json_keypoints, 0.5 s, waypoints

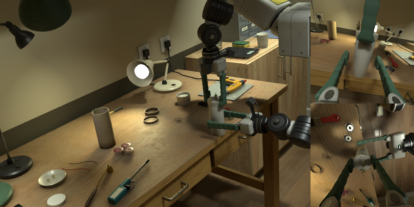R 410 -490 143, 0 1 -100, 8 100 1, 57. L 410 -484 63, 4 -100 -9, -100 -4 0, 88. Camera 1435 271 691, -63 -67 -39, -68 72 -14
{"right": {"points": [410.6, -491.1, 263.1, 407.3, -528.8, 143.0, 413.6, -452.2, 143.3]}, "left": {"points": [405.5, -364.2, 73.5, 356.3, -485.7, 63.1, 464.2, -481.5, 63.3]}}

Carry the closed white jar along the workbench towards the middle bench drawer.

{"right": {"points": [432.7, -504.9, 279.4, 429.9, -538.0, 159.3, 435.3, -470.7, 159.5]}, "left": {"points": [403.6, -304.1, 81.8, 354.5, -425.8, 71.4, 462.3, -421.4, 71.5]}}
